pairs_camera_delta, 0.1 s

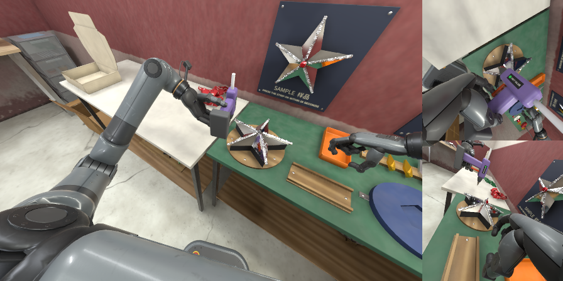R 422 61 457, -19 65 74, -49 -71 50, 22, tips 17 20 108, 26 73 109, 6 43 75, -13 41 67. L 39 -101 475, 92 27 -28, -6 -62 -79, 38, tips 16 -22 124, 27 -86 125, 6 -66 126, -14 -66 120. Base. Camera 1340, 0 -66 -75

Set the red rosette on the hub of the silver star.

R: position x=+31 y=+25 z=-20 rotation rx=+0.5 ry=-5.6 rz=-7.8 grip=-2 thumb thumb_x=+0 thumb_y=+3 thumb_z=-1 index index_x=+0 index_y=-4 index_z=-1 middle middle_x=+0 middle_y=+0 middle_z=-1 ring ring_x=+0 ring_y=+0 ring_z=-1 | L: position x=+0 y=+0 z=-1 rotation rx=+0.1 ry=+0.0 rz=+0.0 grip=-15 thumb thumb_x=+1 thumb_y=-16 thumb_z=-3 index index_x=+1 index_y=+8 index_z=+0 middle middle_x=+0 middle_y=+14 middle_z=-5 ring ring_x=+0 ring_y=+1 ring_z=+1 | base forward=+0 left=+0 turn_left=+0.0
